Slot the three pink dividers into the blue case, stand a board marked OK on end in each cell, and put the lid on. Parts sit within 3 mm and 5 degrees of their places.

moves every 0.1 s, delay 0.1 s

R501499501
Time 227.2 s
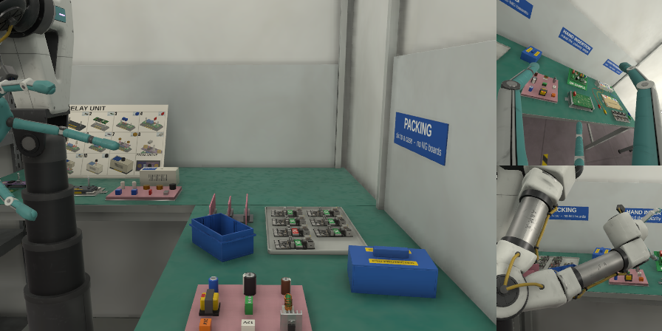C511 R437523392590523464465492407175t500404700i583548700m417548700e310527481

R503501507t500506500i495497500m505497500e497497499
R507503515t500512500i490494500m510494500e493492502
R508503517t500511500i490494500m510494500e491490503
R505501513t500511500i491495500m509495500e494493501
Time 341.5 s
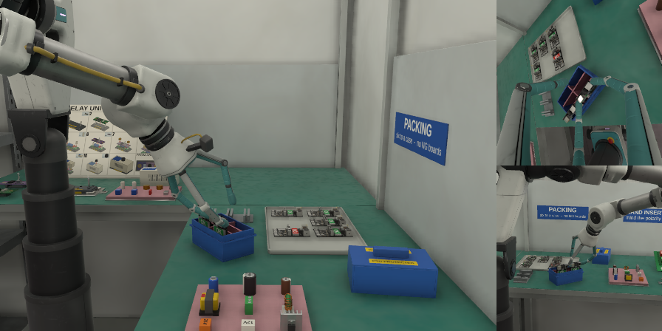C511 R485567457549579537437562453053t500468699i529516700m471515699e399474366

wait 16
Ri499500499m502500500
R499497501t500498500i500501499m500501500
R499492501t500497500i502502500m499502500
R499486502t500497500m498502500
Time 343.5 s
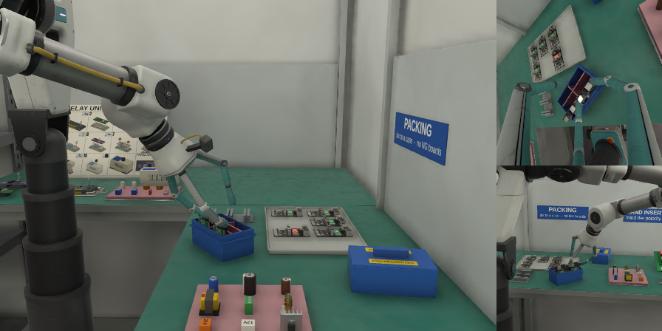C511 R485567457549579537437561453053t500468699i529516699m471515699e399474366

R499483502t500498500
R500483503m499501500
R503480506500501500500
R507478512500503500500
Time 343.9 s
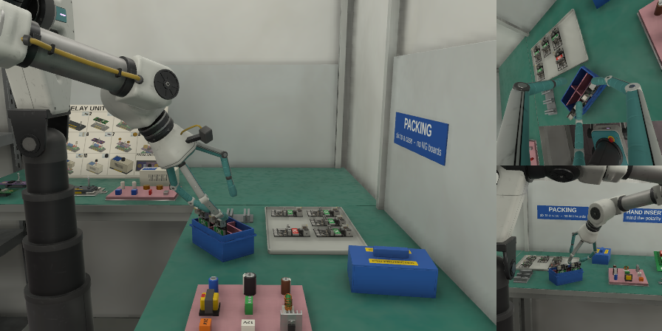C511 R485562457549579537437562453058t500464699i531518700m469517699e398473366

R515484525500506501500
R524494536499510501500
R531504546499513500500e560528526
R535510550499515499500e565532534
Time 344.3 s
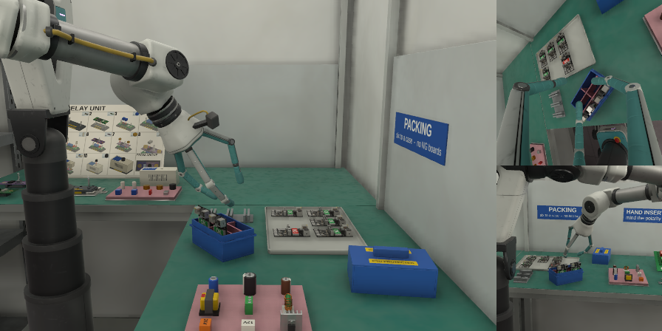C511 R490557464550579534434561457059t500464699i531518700m469518699e406476368

R536512552499516498500e565534541
R536513552499516498500
R536514553499516498500
R536515552499515498500
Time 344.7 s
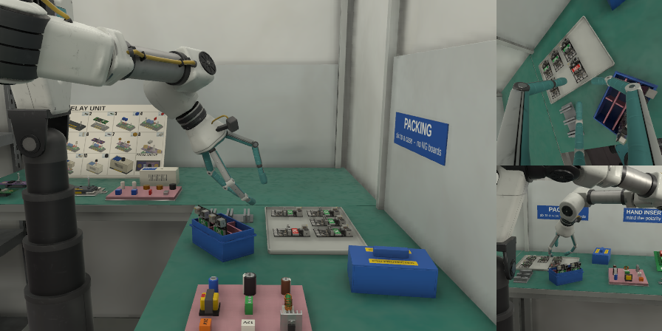C511 R502561480556579524428561469059t500464699i531518700m469518699e428487382

R536515552500515497500
R536514552500515497500e540529562
R535514552500515496500e536526564
R535514552501515496500e532523566
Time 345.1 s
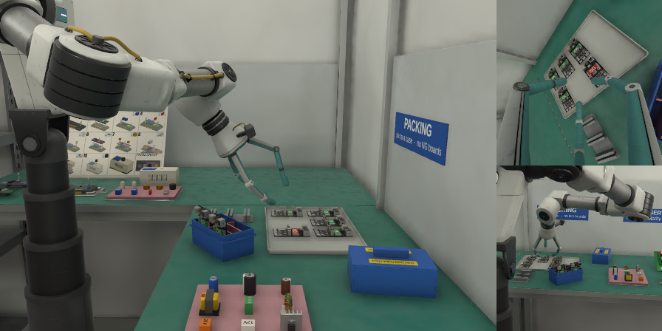C511 R516567497561578513424563482059t500464699i531518700m469518699e445500402

R534515552501515495500e526523568
R534516550501515495500e522519568
R529516545501513495500e520507562
R524516537501510495500e520495552
